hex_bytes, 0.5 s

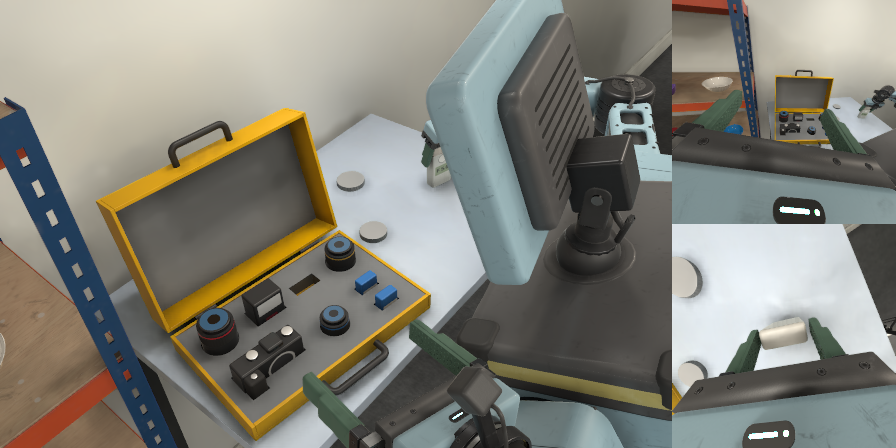R 166 882 1260, -17 94 28, 85 0 52, 67. L -9 473 365, -60 9 80, 80 17 58, 110. Base. Camera 961, -6 65 76, 100 8 0

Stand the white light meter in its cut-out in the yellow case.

7F980080F800800800C17800800800800800800000800800800
